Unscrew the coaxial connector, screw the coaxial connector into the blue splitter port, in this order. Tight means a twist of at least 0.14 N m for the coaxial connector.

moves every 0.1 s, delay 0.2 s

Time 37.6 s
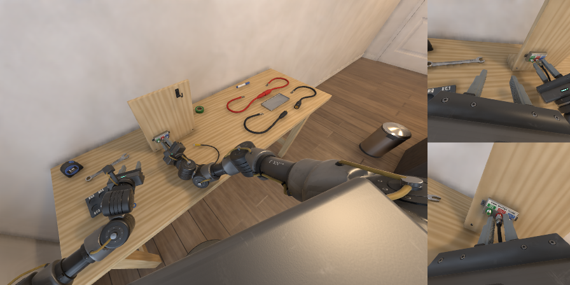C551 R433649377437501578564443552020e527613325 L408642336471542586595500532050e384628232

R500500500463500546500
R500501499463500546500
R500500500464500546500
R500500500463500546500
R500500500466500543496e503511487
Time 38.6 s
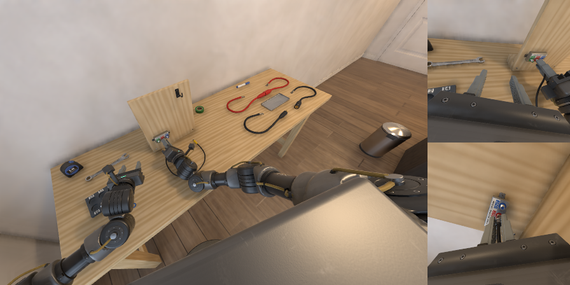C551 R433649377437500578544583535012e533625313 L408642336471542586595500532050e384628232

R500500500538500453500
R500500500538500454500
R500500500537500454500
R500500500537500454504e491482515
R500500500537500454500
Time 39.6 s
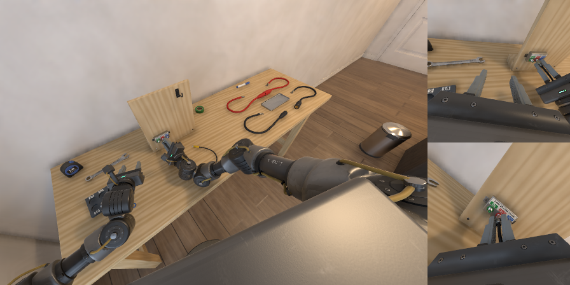C551 R433649377437500578542415533013e526611326 L408642336471542586595500532050e384628232

R500500500471500536500
R500500500464500544500
R500499500463500546500e508514489
R501499501463500547500
R500500500464500546500
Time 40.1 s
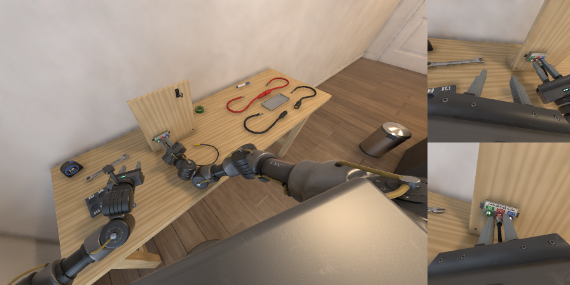C551 R433649377437501578572461558020e528615324 L408642336471542586595500532050e383628232

R500500500464500546500
R500500499463500546500
R500500499463500546500
R500500500466500542496e503511487
R500500500480500526500
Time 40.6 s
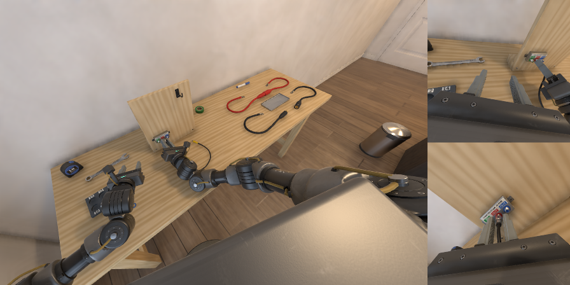C551 R433649377437500578562560550020e532623316 L408642336471542586595500532050e383628232

R500500500497500505492
R500500500516500481500
R500500500529500464500
R500500500536500455500
R500500500537500454500
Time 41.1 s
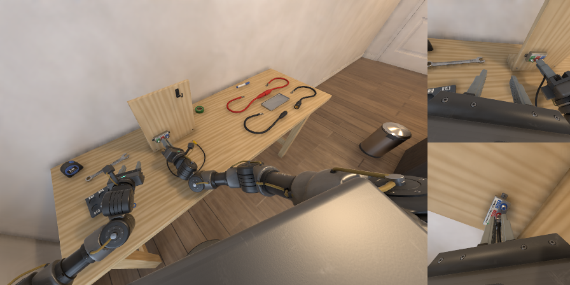C551 R433649377437500578553573543012e533625314 L408642336471542586595500532050e384628232

R500500500538500453500e492484516
R500500500538500453500
R500500500538500454504
R500500500537499454500
R500500500537499454500
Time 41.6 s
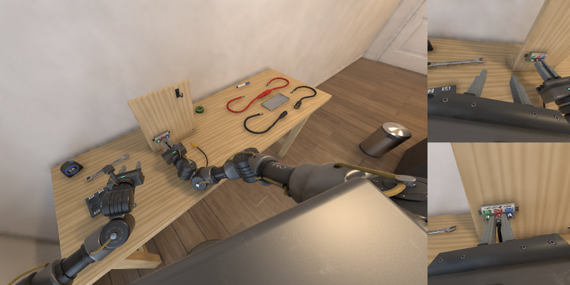C551 R433649377438500578576478561013e530618321 L408642336471542586595500532050e384628232

R500500500535500456500e490482512
R500500500523500472500
hold
hold
hold
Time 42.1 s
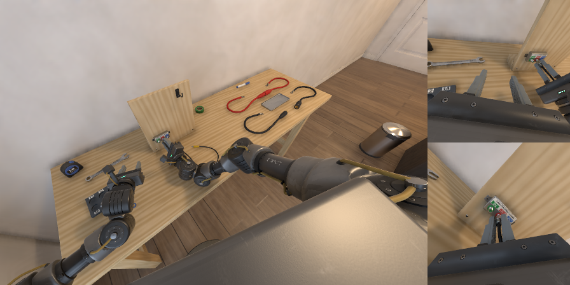C551 R433649377438500578538413530013e525610327 L408642336471542586595500532050e384628232

hold
hold
hold
hold
R500500500498500502507
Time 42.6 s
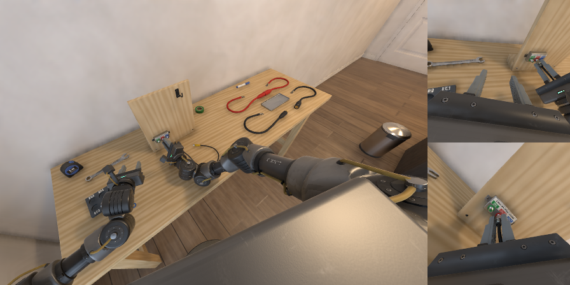C551 R433649377437500578538412530013e525610327 L408642336471542586595500532050e384628232

R500500500494500506510
R500500500483500521507
R500500500471500536500
R500500500465500544500
R500499500464500546500
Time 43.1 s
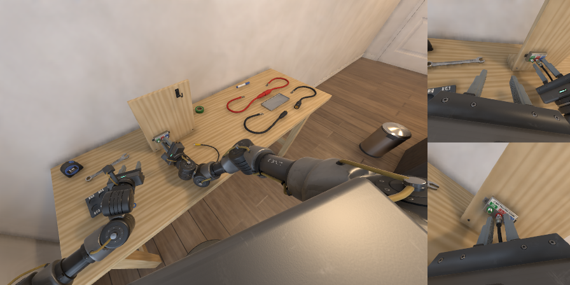C551 R433649377438500578554428543020e526611326 L408642336471542586595500532050e384628232

R501500500464500546500
R500500500463500546500e507513489
R500500500463500546500
R500500500463500546500
R500500500464500546500
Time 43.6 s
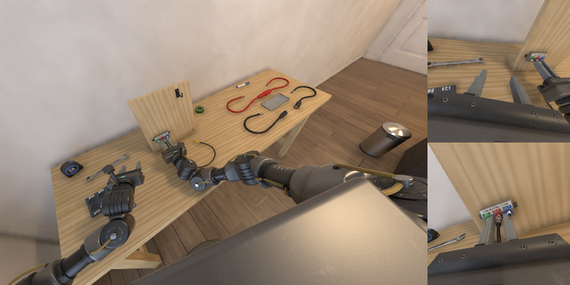C551 R433649377437501578576523561020e531619320 L408642336471542586595500532050e383628232

R500499500467500542496
R500500499480500526500
R500500500497500504492
R500500500516500481500
R500500500529500464500e496487515
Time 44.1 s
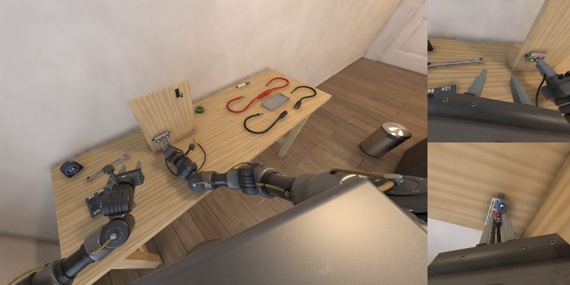C551 R433649377437500578539586532013e533626313 L408642336471542586595500532050e383628232

R500500500536500456500
R500500500537500454495
R500500500538500453504
R500500500538500453500
R500500500538500453500
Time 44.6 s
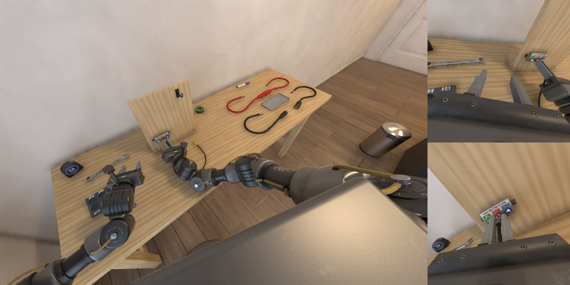C551 R433649377437500578576520561012e531621318 L408642336471542586595500532050e384628232

R500500500537500454500e490482515
R500500500537499454500
R500500500534499457507
R499500500521500474500
R499500501504500496510
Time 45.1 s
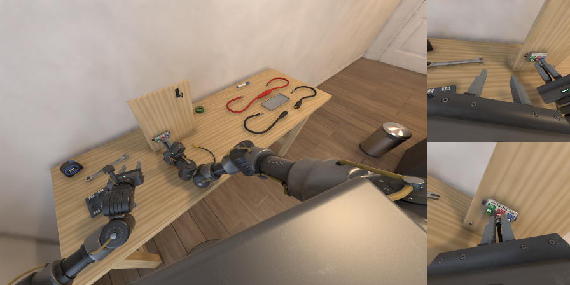C551 R433649377437500578552425541013e527612325 L408642336471542586595500532050e384628232

R499500501484499519507
R500500501471499536500
R501500500465500544500
R501500500463500546500
R501499500463500546500
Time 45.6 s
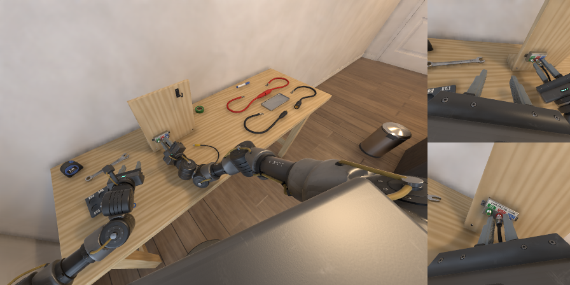C551 R433649377437500578564443552020e527613325 L408642336471542586595500532050e384628232

R500500499463500546500e507513488
R500500499463500546500
R500500500464500545500
R500500500464500545500
R500499500466500543496
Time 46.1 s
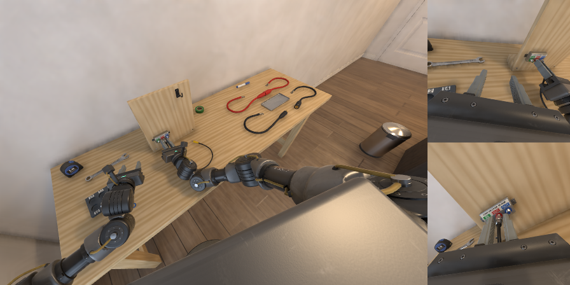C551 R433649377437500578570543557020e531621319 L408642336471542586595500532050e383628232

R500499500480500526500
R500500500497500504488
R500500500516500480500
R500500500529500464500
R500500500536500456500e494485517
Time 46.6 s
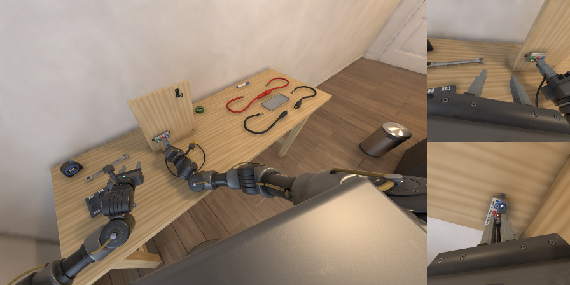C551 R433649377437500578544583535013e533626313 L408642336471542586595500532050e383628232

R500500500537500454500
R500500500538500453500
R500500500538500453504
R500500500538500453500
R500500500537500454500
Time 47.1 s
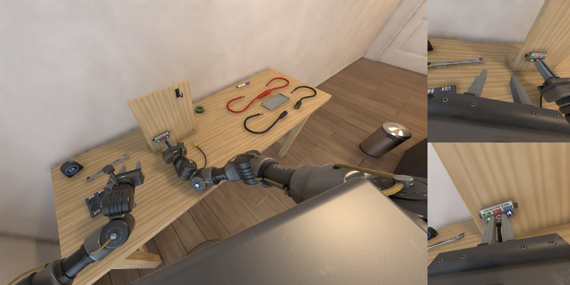C551 R433649377437500578578498563013e531619320 L408642336471542586595500532050e384628232

R500500500537499454500e489482514
R500500500535499457507
R500500500521499474500
R500500501503500496510
R500500501484500519507
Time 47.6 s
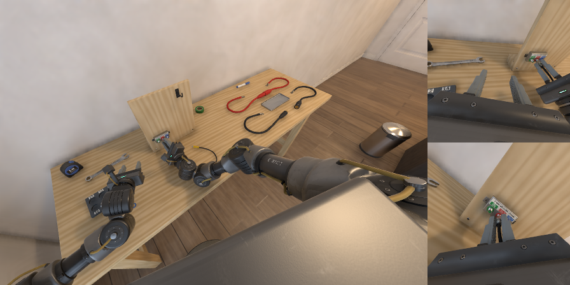C551 R433649377437500578542415533013e526611326 L408642336471542586595500532050e384628232

R500500500471500536500
R500500500465500544500
R501500500463500546500
R501500500463500546500
R500500500464500546500e506513488
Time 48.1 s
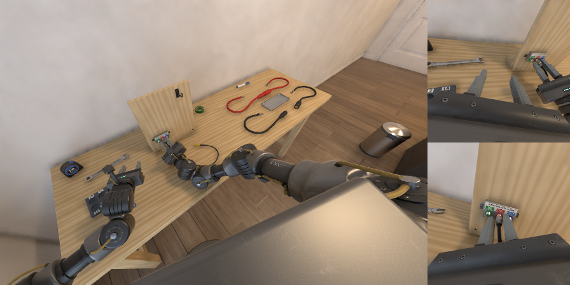C551 R433649377437500578572462558020e528615324 L408642336471542586595500532050e383628232

R500500500464500546500
R500500500464500546500
R500500499463500546500
R500499499466500542496
R500499500480500525500
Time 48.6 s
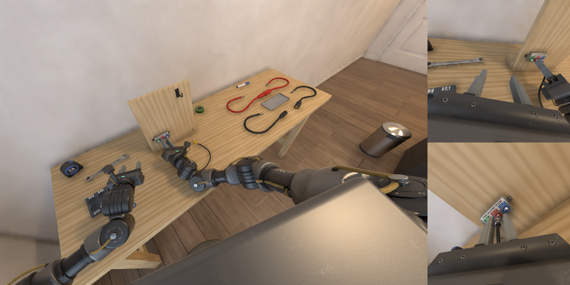C551 R433649377437500578562561550020e532622317 L408642336471542586595500532050e384628232

R500500500497500504488
R500500500516500481500
R499500500529500464500
R499500500536500455500e494484517
R500500500538500453500
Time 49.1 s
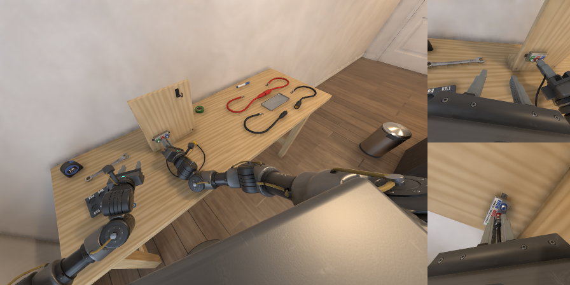C551 R433649377437500578553573543012e533625314 L408642336471542586595500532050e384628232

R500500500538500453500
R500500500538500454500
R500500500538499453504
R500500499537499454500e492482515
R501500499537500454500
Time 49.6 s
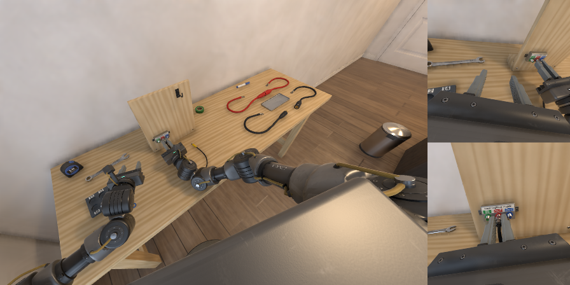C551 R433649377438500578576478561013e530618321 L408642336471542586595500532050e384628232

R501500498535500457500
R502500498523500471500
hold
hold
hold
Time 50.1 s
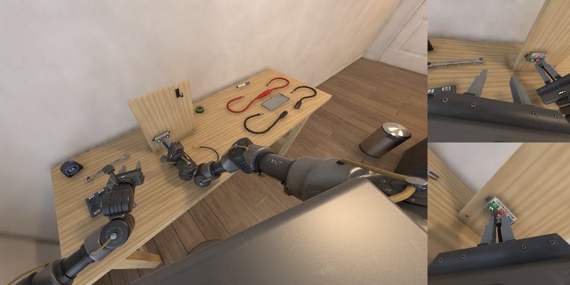C551 R433649377438500578538412530013e526610326 L408642336471542586595500532050e384628231

hold
hold
hold
R501500500498500503507
R500500501494500507510
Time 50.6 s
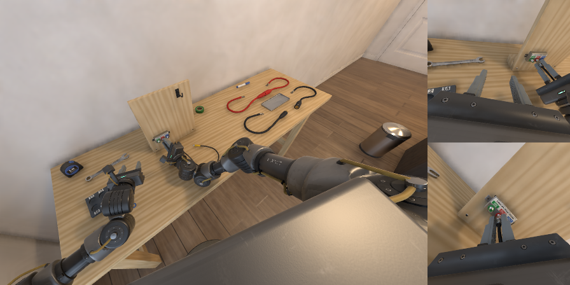C551 R433649377438500578537412530013e526610327 L408642336471542586595500532050e384628231

R500500501482500522507
R499500501471499537500
R500501500465500544500
R501500500463500546500e509514490
R501499500463500546500
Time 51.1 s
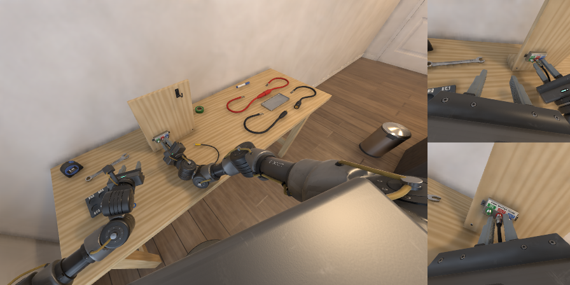C551 R433649377437500578564443552020e527613324 L408642336471542586595500532050e383628232

R500499500464500546500
R499500500464500546500
R500500500464500545500
R500500500463500546500
R500500500466500543496
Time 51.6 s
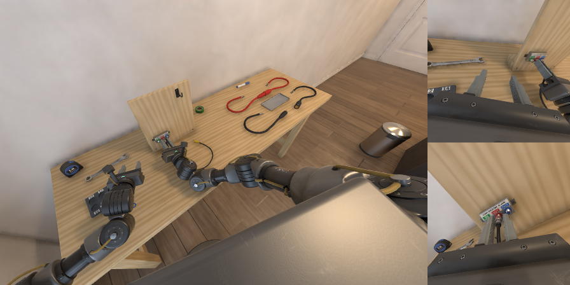C551 R433649377437500578571542557020e531621318 L408642336471542586595500532050e383628232

R500500499480500526500
R500499499497500504489
R500499500515500481500e499491511
R500500500529500464500
R500500500536500455500
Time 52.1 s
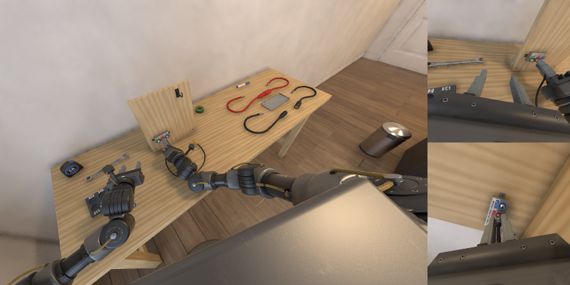C551 R433649377437500578544583535013e533626312 L408642336471542586595500532050e384628232

R500500500538500453495
R500500500538500453500
R500500500538500454500
R500500500537499454500
R500500500537499454500e491482515
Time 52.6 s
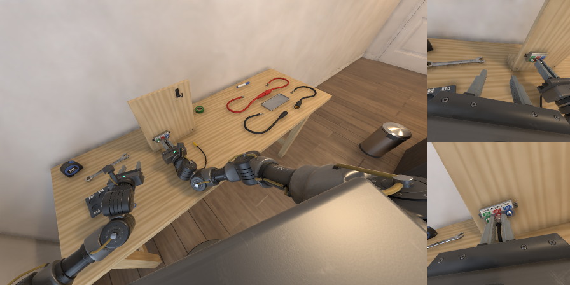C551 R433649377438500578578498562013e531619320 L408642336471542586595500532050e384628232

R500500500537500454500
R500500500535500457507
R500500500521499473500
R499500500504499495510
R499500500485500519507
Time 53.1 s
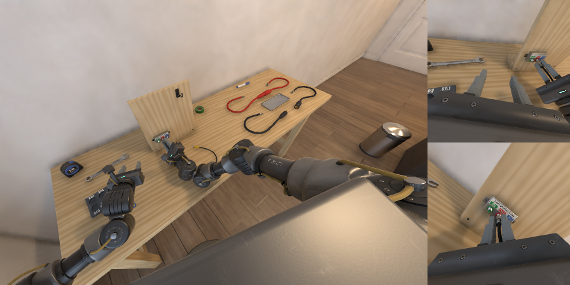C551 R433649377438500578542416534013e526612326 L408642336471542586595500532050e384628232

R500499501471500536500
R501500500464500544500
R501500500463500546500
R501500500464500546500e507514489
R500500500464500546500
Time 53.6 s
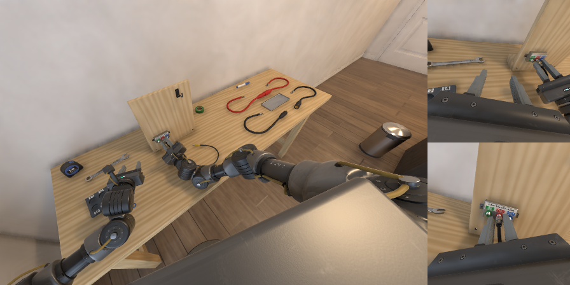C551 R433649377437501578572461558020e529615324 L408642336471542586595500532050e383628232

R499500500463500546500
R500500500463500546500
R501499500463500546500
R501499500466500543496
R500500500480500526500
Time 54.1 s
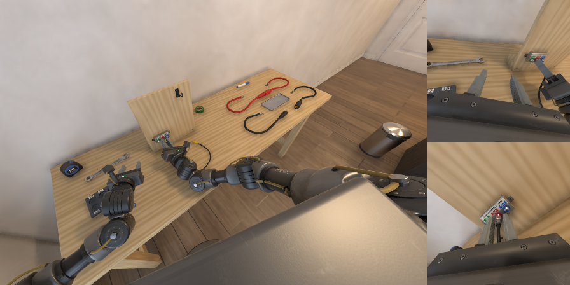C551 R433649377437500578562560550020e532622317 L408642336471542586595500532050e384628232

R500500500497500505489
R499500500516500481500
R499500500529500464500e496487515
R499500500536500455500
R500500500537500453495
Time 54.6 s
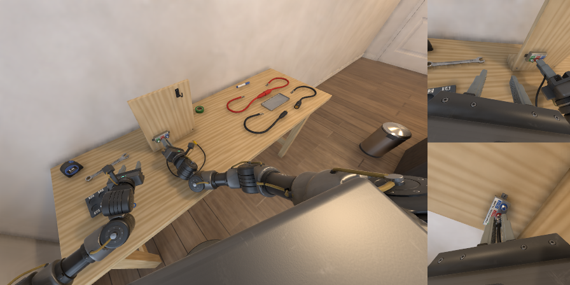C551 R433649377437500578553573543013e533625313 L408642336471542586595500532050e383628232

R500501500538500453500
R500501500538500454500
R500501500538500453500e490483514
R500501500538500453500
R500501500537500453500
